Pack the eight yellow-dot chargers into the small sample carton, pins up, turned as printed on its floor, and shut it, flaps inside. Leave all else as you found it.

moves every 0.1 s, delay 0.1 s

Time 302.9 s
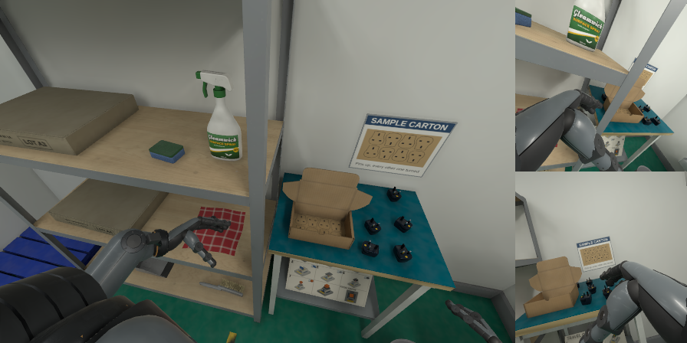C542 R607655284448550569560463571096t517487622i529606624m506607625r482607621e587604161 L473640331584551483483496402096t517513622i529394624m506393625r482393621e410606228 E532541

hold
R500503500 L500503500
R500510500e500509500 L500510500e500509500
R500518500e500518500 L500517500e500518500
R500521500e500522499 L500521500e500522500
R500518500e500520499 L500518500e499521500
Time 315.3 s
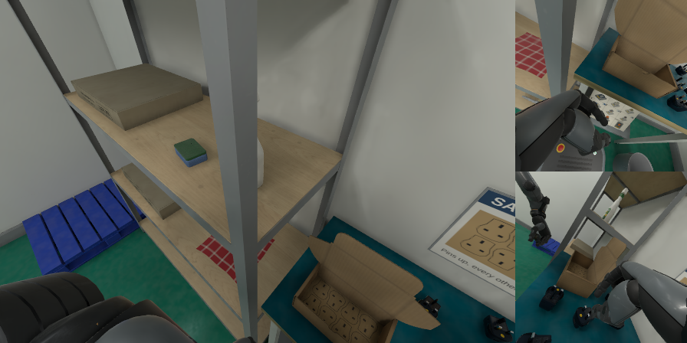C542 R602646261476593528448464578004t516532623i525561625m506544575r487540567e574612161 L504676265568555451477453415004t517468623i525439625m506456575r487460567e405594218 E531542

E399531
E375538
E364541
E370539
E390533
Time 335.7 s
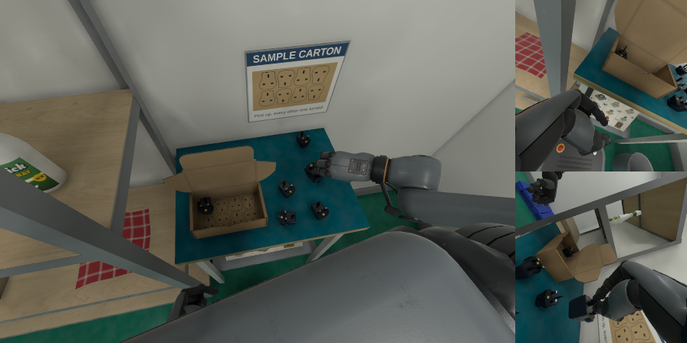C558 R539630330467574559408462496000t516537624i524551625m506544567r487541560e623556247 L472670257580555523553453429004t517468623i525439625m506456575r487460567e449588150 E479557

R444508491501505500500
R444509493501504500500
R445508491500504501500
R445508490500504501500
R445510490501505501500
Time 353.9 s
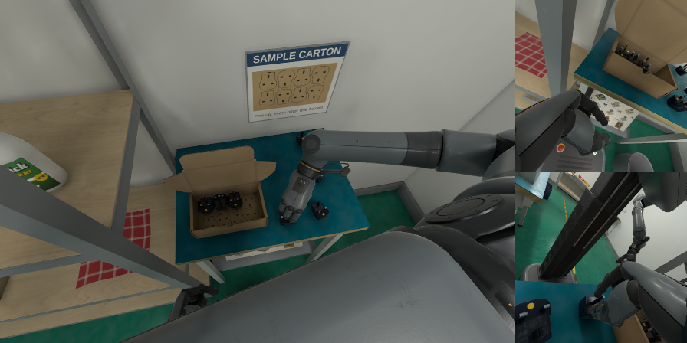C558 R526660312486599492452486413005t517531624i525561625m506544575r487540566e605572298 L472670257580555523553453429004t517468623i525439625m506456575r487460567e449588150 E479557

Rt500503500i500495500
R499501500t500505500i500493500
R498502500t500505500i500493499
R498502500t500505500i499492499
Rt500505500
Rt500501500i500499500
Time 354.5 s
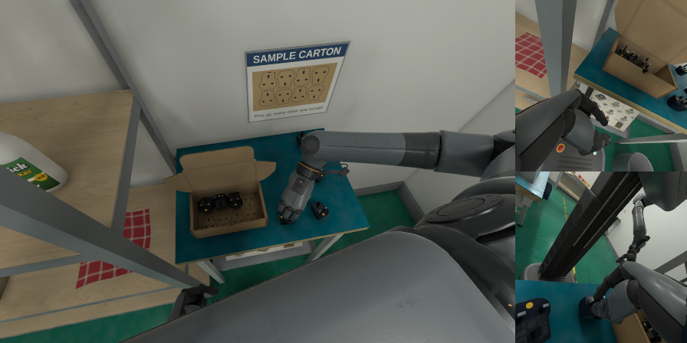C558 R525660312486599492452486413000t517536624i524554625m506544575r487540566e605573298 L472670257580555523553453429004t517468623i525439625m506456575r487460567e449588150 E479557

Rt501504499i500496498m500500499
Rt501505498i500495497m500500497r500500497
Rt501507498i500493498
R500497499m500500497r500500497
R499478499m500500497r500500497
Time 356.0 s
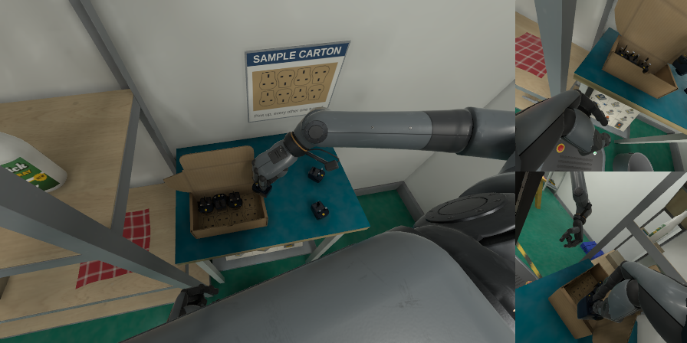C558 R503637325482598508408486464000t516538624i524552625m506544567r487541560e609561298 L472670257580555523553453429004t517468623i525439625m506456575r487460567e449588150 E479557

R485503496502524503500e507527480
R486503495502523503500e505550468
R487504497502526503500e499566456
R486504498503530502500e489573449
R488504498503529502500e481564452
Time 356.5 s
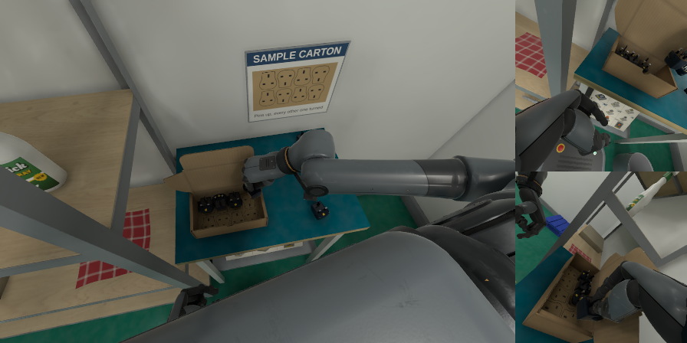C558 R495639324484597518402482508000t516538624i524552625m506544567r487541560e608587281 L472670256580555523553453429004t517468623i525439625m506456575r487460567e449588150 E479557

R493502499502518501500
R497502500501507500500
hold
R501501500501500500500
hold
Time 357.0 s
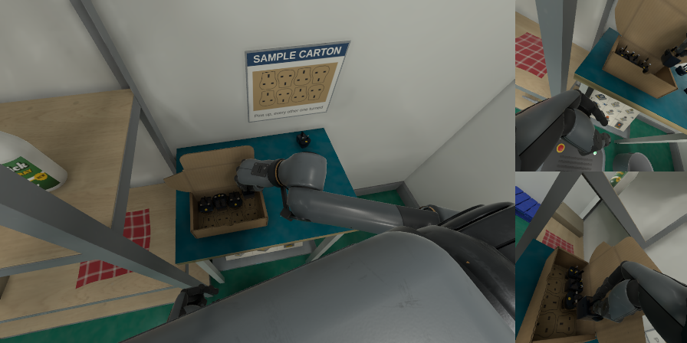C558 R493640324487596523406481529000t516538624i524552625m506544567r487541560e605596273 L472670256580555523553453429004t517468623i525439625m506456575r487460567e449588150 E479557

hold
hold
hold
R502515502
R503529503
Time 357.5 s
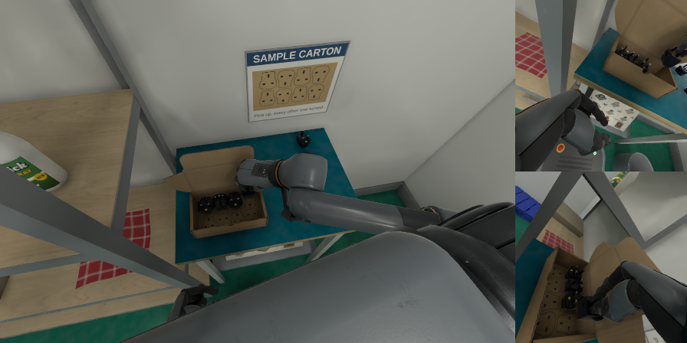C558 R493640324487596524406480529000t516538624i524552625m506544567r487541560e605597272 L472670257580555523553453429004t517468623i525439625m506456575r487460567e449588150 E479557

R502534503
R500531503
R499525503
R500519503
R500514502
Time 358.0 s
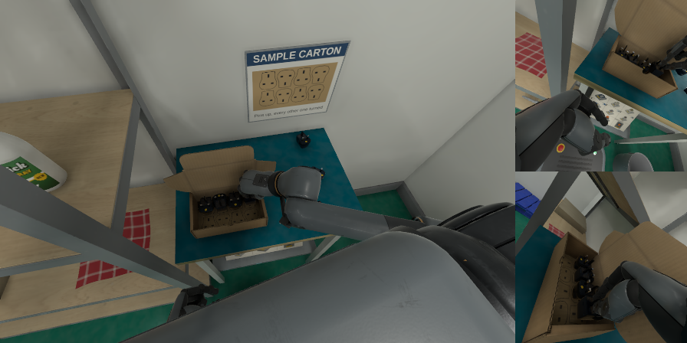C558 R493656326487596524406481529000t516538624i524552625m506544567r487541560e602601269 L472670257580555523553453429004t517468623i525439625m506456575r487460567e449588150 E479557

R500509502
R500504501
R500501500
hold
hold
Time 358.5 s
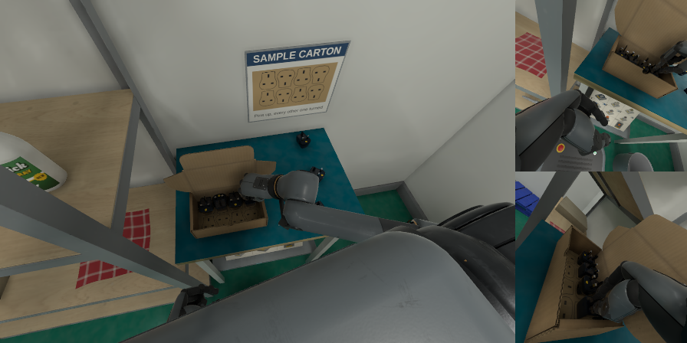C558 R493659326487596524406480529000t516538624i524552625m506544567r487541560e601602269 L472670257580555523553453429004t517468623i525439625m506456575r487460567e449588150 E479557

Rt502504499i500495498
Rt501501500i500498500
Rt500499500i500501500
Rt500499500i500501500
Rt500498500i500502500
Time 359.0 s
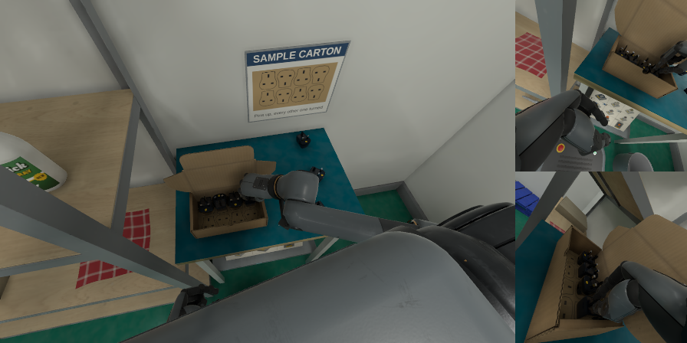C558 R493659326487596524406480529000t516536624i524553626m506544567r487541560e601602269 L472670257580555523553453429004t517468623i525439625m506456575r487460567e449588150 E479557

Rt500498500i500503500
Rt500495500i501507500m500500501r500500501
Ri501507500m500500504r500499504
Rt500497500m500500506r500499505
Ri500502500m500500506r500499505
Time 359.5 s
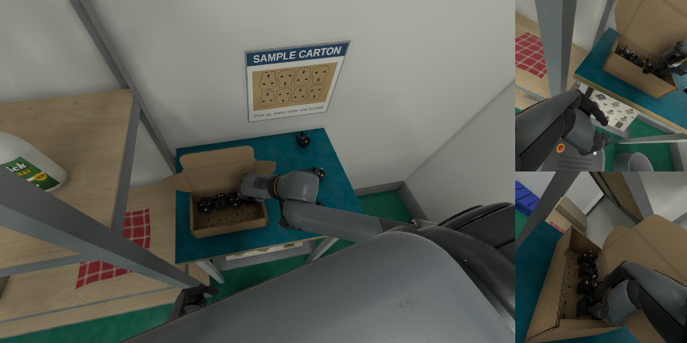C558 R493659326487596524406481529003t516532624i525559625m506544568r487541561e601602269 L472670257580555523553453429004t517468623i525439625m506456575r487460567e449588150 E479557

Rm500500504r500500503
Rr500500502
R500500500t501499500m500500501
Rm500500501
R499499499
R499494499
R499488498
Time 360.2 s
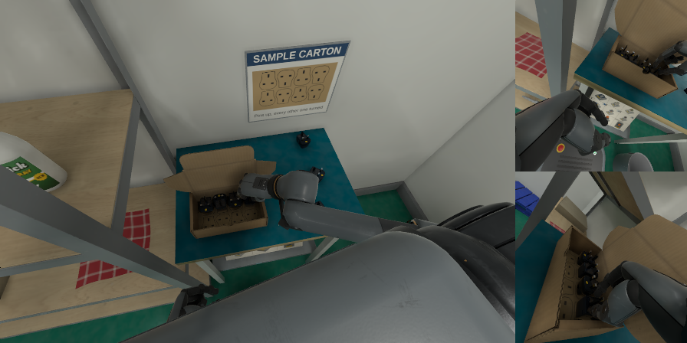C558 R493659326487596524406481529005t517531624i525561625m506544575r487540566e601602269 L472670257580555523553453429004t517468623i525439625m506456575r487460567e449588150 E479557

R499479497
R504474496
R526479498501499501500
R549487500503498501500t499500500
R561491503504497501500
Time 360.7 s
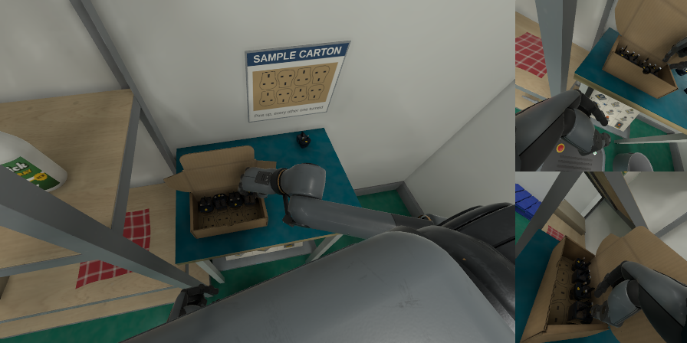C558 R501649325486596525406480528005t517531624i525561625m506544575r487540566e612589267 L473670257580555523553453429004t517468623i525439625m506456575r487460567e450588150 E479557

R561493507505496502500
R553499520508494503500
R541505536512492503500
R523511550514491504500
R509514557514491504500
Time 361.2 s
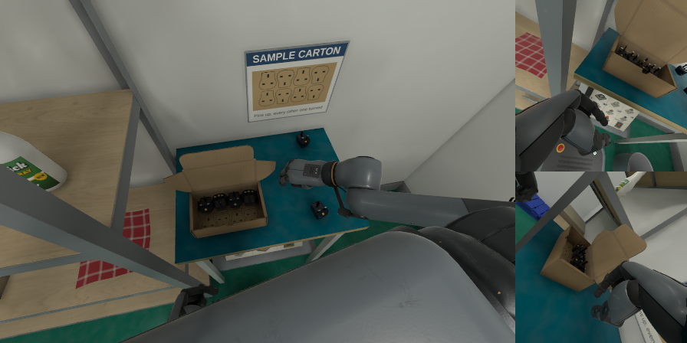C558 R527648337479590538405472514005t516531624i525561625m506544575r487540566e620567271 L472670257580555523553453429004t517468623i525439625m506456575r487460567e449588150 E479557

R504510559512493504500
R504505558509494503500
R507499556506496502500
R509493556504498501500
R510490555502499500500
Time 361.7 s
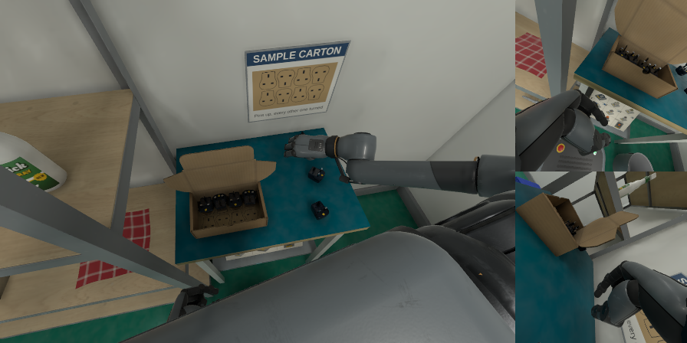C558 R530650368468581549406465498005t516531624i525561625m506544575r487540566e611569291 L472670257580555523553453429004t517468623i525439625m506456575r487460567e449588150 E479557

R510488554501499500500
R510487553
R510488549501500500500
R507492532
R503497512
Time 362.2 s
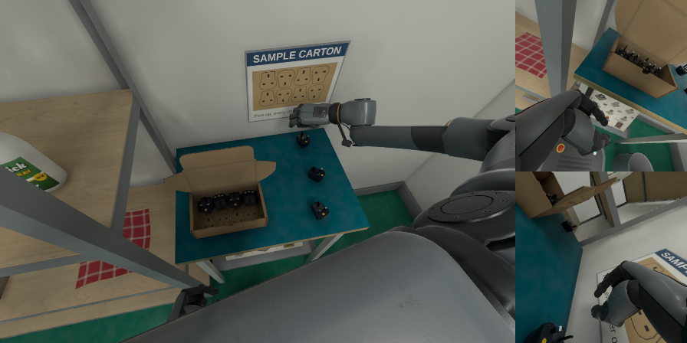C558 R535644395467580551407465495005t516531624i525561625m506544575r487540566e601569305 L472670256580555523553453429004t517468623i525439625m506456575r487460567e449588150 E479557

R501499501
hold
hold
hold
hold
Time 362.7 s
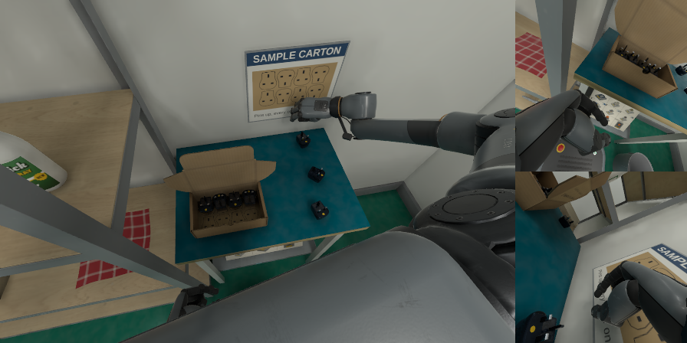C558 R535644396468580551407465496005t516531624i525561625m506544575r487540566e601569305 L472670257580555523553453429004t517468623i525439625m506456575r487460567e449588150 E479557

R507511499
R514521498500499500500
R518527498
R517526499
R511523499
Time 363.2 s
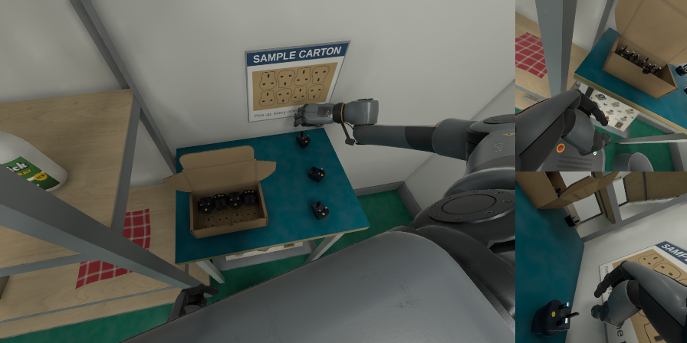C558 R541652396467580551407465495005t516531624i525561625m506544575r487540566e599575305 L472670257580555523553453429004t517468623i525439625m506456575r487460567e449588150 E479557

R505517499
R501511500
R500507500
R500503500
hold
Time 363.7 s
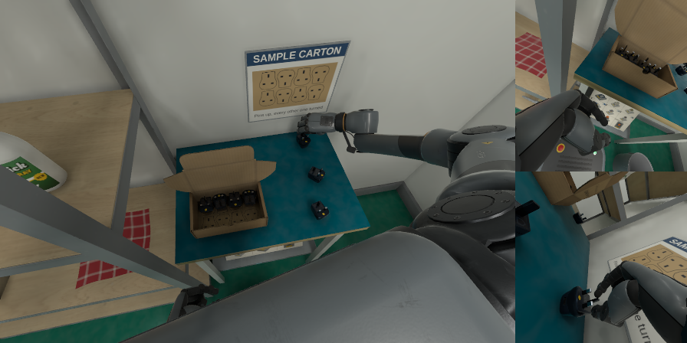C558 R544660396467580551407465495005t516531624i525561625m506544575r487540566e596579305 L472670257580555523553453429004t517468623i525439625m506456575r487460567e449588150 E479557

hold
hold
Rt500506500i499493500
hold
Rt500506500i499492499
Rt500506500i499493499
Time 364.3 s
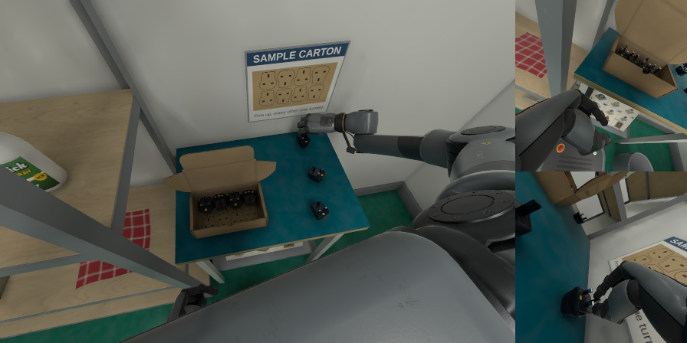C558 R543660396467580551407465495000t516536624i524555626m506544575r487540566e596579305 L472670257580555523553453429004t517468623i525439625m506456575r487460567e449588150 E479557

Rt500505500
Rt501502499i500497499
Rt501505498i499493497m500500498r500500498
Rm500500497r500500497
Ri500497498
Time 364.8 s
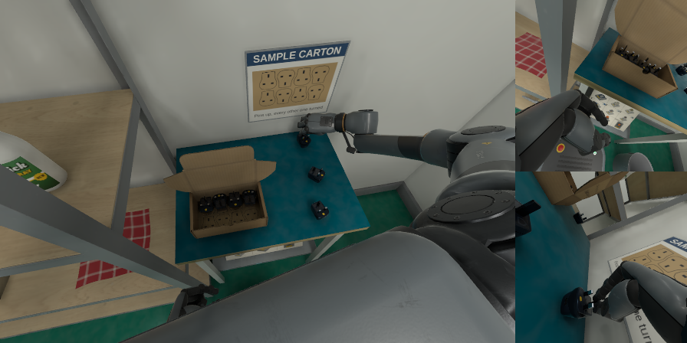C558 R543659396467580551407465495000t516536624i524550625m506544573r487540565e596579305 L472670257580555523553453429004t517468623i525439625m506456575r487460567e449588150 E479557

R499490497t502507498m500500497r500500497
R497471492m500500497r500500497
R493464478500501500500
R487475457499502500500m500500497r500501498
R482486442498503500500
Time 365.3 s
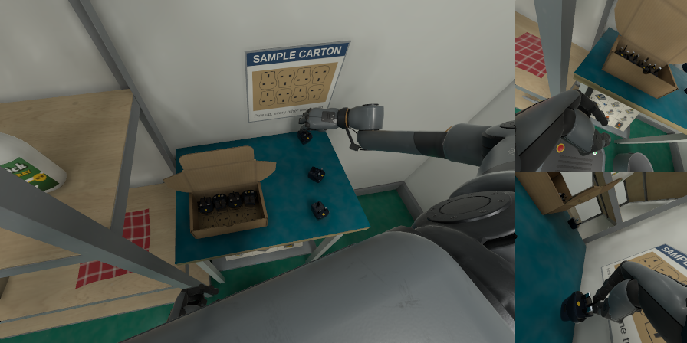C558 R541649386468580551406465497000t515536624i524550625m506544569r487540561e607568298 L472670256580555523553453429004t517468623i525439625m506456575r487460567e449588150 E479557

R480490439499503500500
R479490439499502500500
R479490439498502500500
R480486440498503500500
R481479441498503500500
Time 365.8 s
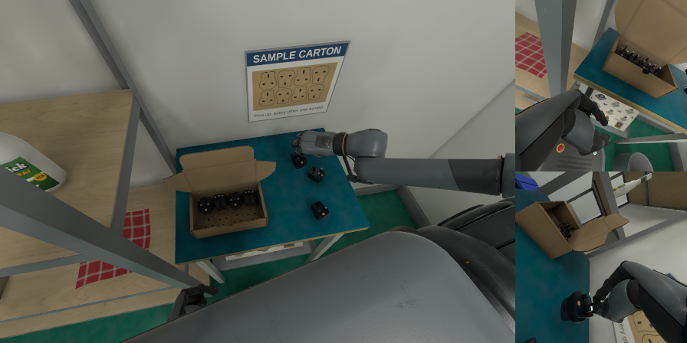C558 R530643353472582550406466504000t515536624i524550625m506544568r487541560e619564276 L472670256580555523553453429004t517468623i525439625m506456575r487460567e449588150 E479557

R478475447499503499500
R470476455499504499500
R461483464498505500500
R453493473498504500500
R448501478498503500500
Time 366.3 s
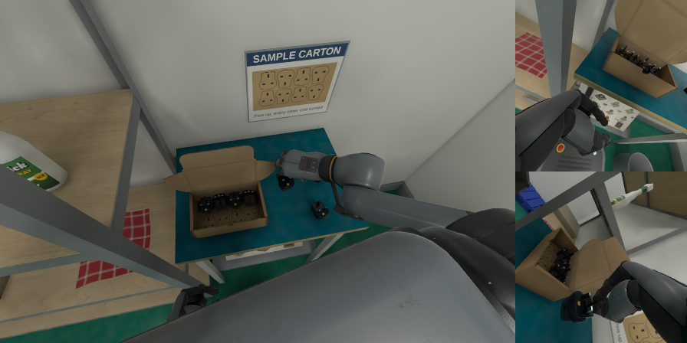C558 R512634331477584549406467511000t515536624i524550625m506544568r487541560e617582255 L472670257580555523553453429004t517468623i525439625m506456575r487460567e449588150 E479557

R447505480498503500500e459565486
R447507480498503500500e452560485
R447507480499503500500e448550488
R446507481499503500500
R446508481498503500500
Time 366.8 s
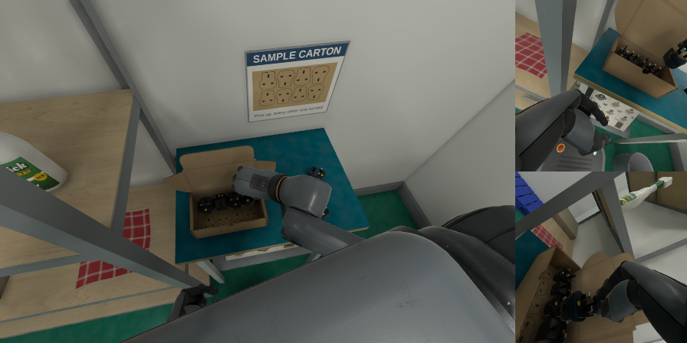C558 R484637320480585549407468517000t515536624i524550625m506544568r487541560e591611248 L472670257580555523553453429004t517468623i525439625m506456575r487460567e449588150 E479557

R447508481498503500500
R448507481498503500500
R459505485498503500500
R479502492
hold
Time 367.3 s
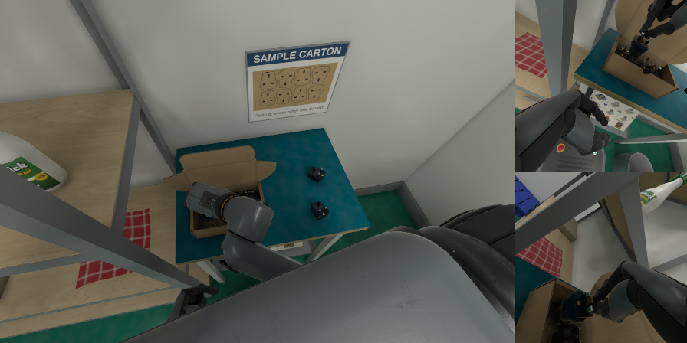C558 R462640312483586547408469523000t515536624i524550625m506544568r487541560e570621243 L473670257580555523553453429004t517468623i525439625m506456575r487460567e450588150 E479557

Rt503508498i500499499m500500499r500501499
R501500501
hold
hold
hold
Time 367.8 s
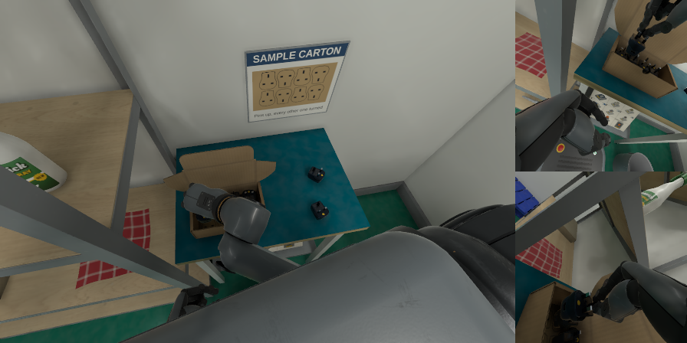C558 R461640312483586547408469523000t516536624i524550625m506544567r487542559e568621243 L472670257580555523553453429004t517468623i525439625m506456575r487460567e449588150 E479557

R501500500
hold
R500502500
R498514500500501500500
R496527501500502500500
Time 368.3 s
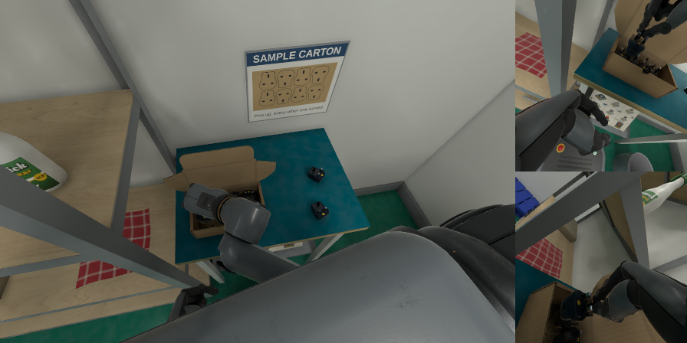C558 R461641312483586547408469523000t516536624i524550625m506544567r487542559e568621243 L472670257580555523553453429004t517468623i525439625m506456575r487460567e449588150 E479557

R497532501
R498530501
R500525501
R500519501
R500513500
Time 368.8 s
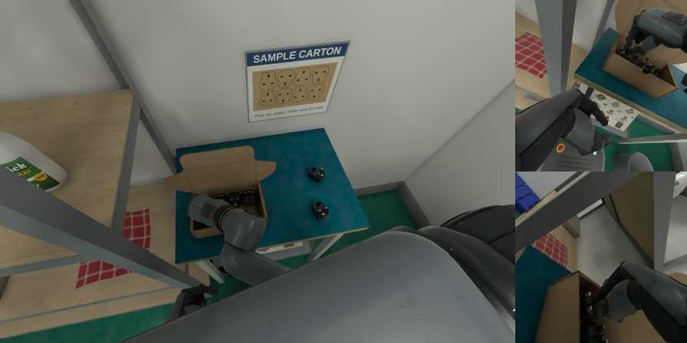C558 R460657312483586547408469524000t516536624i524550625m506544567r487542559e566621239 L472670257580555523553453429004t517468623i525439625m506456575r487460567e449588150 E479557

R500509500
R500505500
hold
hold
Rt501504499i500499500
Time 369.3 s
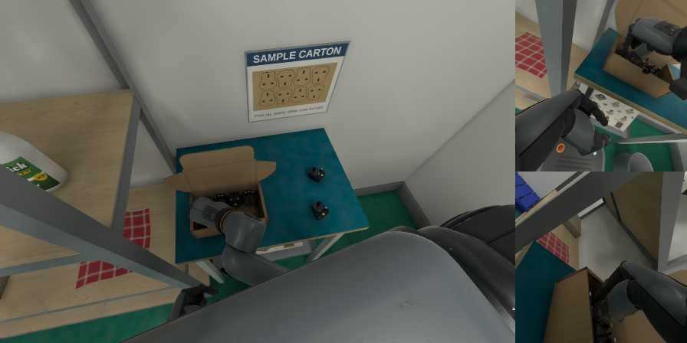C558 R460659312483586547408469524000t516536624i524550625m506544567r487542559e566621239 L472670257580555523553453429004t517468623i525439625m506456575r487460567e449588150 E479557

Rt500499500i500501500
hold
Rt500498500i500501500
Rt500498500i500503501
Rt501498500i501505501
Rt502493499i502517501m500500503r500499503
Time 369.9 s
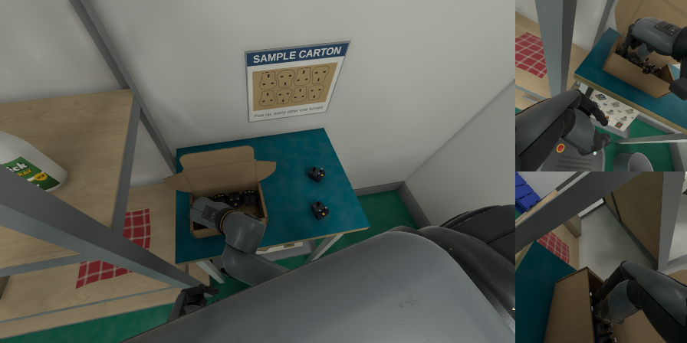C558 R460659312483587547408469524000t515533624i524551625m506544567r487542559e566621239 L472670257580555523553453429004t517468623i525439625m506456575r487460567e449588150 E479557

Rt501495499m500500505r500499505
R500499500t501498500i501507499m500500506r500499505
Rt501500500m500500505r500499504
Ri500497499
R501499501t500501500m500500502r500500502
R501496501t500502500i500499500r500500501
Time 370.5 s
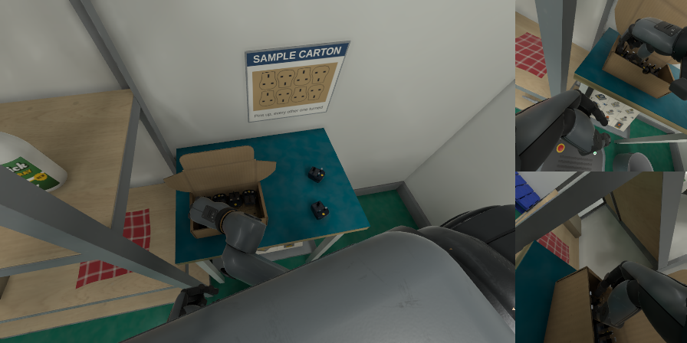C558 R460659312483587547408469524006t517530623i525561625m506544574r487540566e566621239 L472670257580555523553453429004t517468623i525439625m506456575r487460567e449588150 E479557

R501492500
R501484500
R501476500
R513473504
R535476510
